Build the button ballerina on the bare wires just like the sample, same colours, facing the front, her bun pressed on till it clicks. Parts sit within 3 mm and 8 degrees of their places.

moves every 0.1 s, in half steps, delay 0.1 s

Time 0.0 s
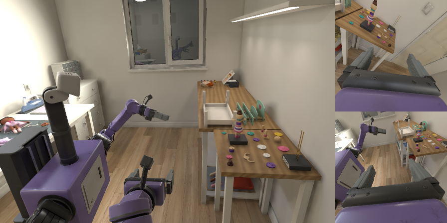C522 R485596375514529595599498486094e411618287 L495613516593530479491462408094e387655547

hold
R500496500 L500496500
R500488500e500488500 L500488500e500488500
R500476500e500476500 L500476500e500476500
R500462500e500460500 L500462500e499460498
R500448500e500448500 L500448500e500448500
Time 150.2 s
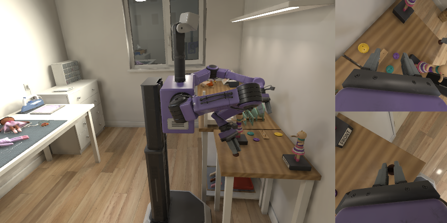C522 R589652485539582458419509442020e577560440 L655631554506578437408480466059e582572634

R589384547509472474500 L454508425478508542500
R589382547512472475500 L453508426478508542500
R588382548512472475500 L455508426479510544500
R591382549513472476500 L454508427481510543500
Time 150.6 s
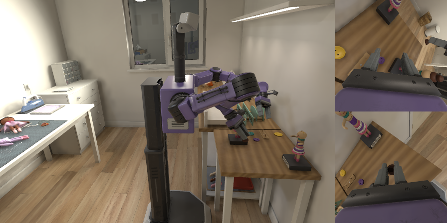C522 R603634492555577469431522431020e571550438 L648632542486569429414456474059e587576628

R589382550514472475500 L455508429484510543500
R588384548516472477500 L456506431484510543500
R578392545517472478500 L457506432485512545500
R569406539515476482500 L457506432487512544500
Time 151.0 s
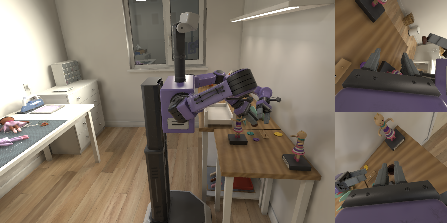C522 R617616500568572484445535424020e566545433 L641633531467557425426435483059e592580621

R553428531512480486500 L457506432488512545500
R537450521508486490500 L457506432489512544500
R521472512 L462504439492512540500
L466504448493512535500
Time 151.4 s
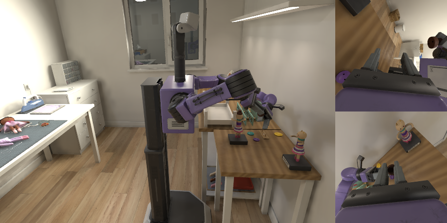C522 R625605505574567496456543421020e564545429 L634634520450542424443418492059e596586611

L475502461494508526500
L482502474497506520500
hold
L495500493
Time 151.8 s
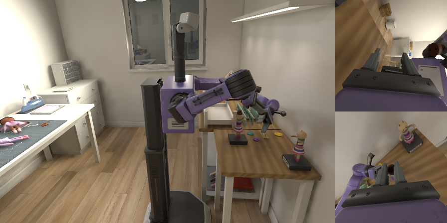C522 R626604505575566497457544421020e563545429 L630634514441531426456410497059e598591602

hold
hold
hold
R503500498498496501500e495496496
R508502494498492504500
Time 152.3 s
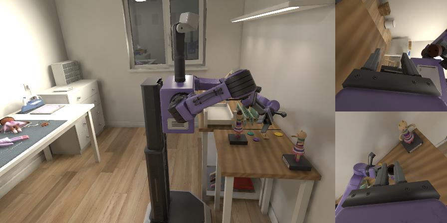C522 R626604505575566497457544421020e563545429 L630635513440531426457410497059e598591601

R517504486496484505500
R525508480493476507500
R534512471489468508500
R540514467487462509500
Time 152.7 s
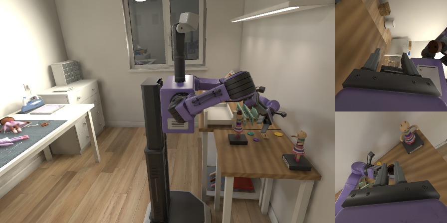C522 R628604503573569501463540416020e562546426 L630635514440531426457410497059e598591601

R543514464485458510500
R545514463482456510500
R546514461482456510500
R544514462481454508500
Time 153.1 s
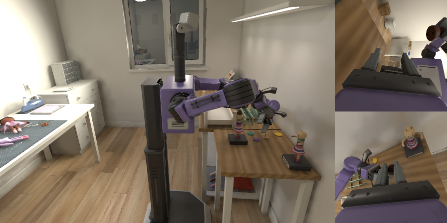C522 R635607498567573511481531407020e560550420 L630635513440531426457410497059e598591601

R544512462483454507500
R544512462482454505500
R544514462482456505500
R544514462481456504500
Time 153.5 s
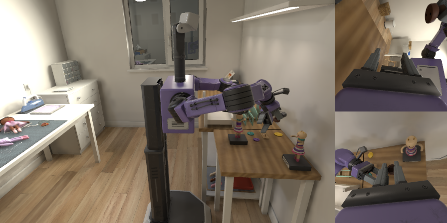C522 R642609492560578519504521402020e558553416 L630635513440531426457410497059e598591601

R544514462480456502500
R544514462481454501500
R544514462481454501500
R544512462481456501500
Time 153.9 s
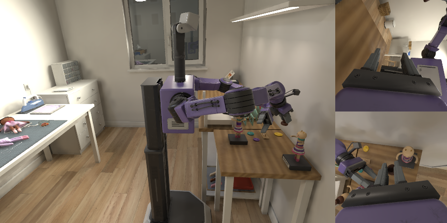C522 R649611486553581525527511404020e559556415 L630635513440531426457410497059e598591601

R539510465482460498500
R534508469484464499500
R525506477489472498500
R517504483492480499500
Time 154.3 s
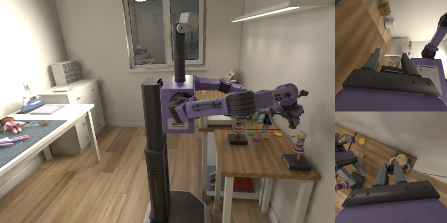C522 R655613480547583528547503412020e561559416 L630635513440531426457410497059e598591601

hold
R504502495
hold
hold
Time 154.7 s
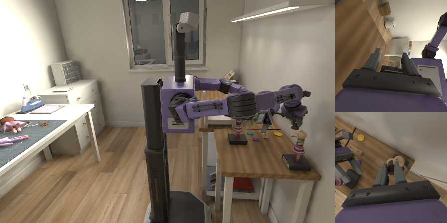C522 R657614478546584529553500415020e562560417 L630635513440531426457410497059e598591601

hold
R513500498
R528502495
R545504491
R551508489
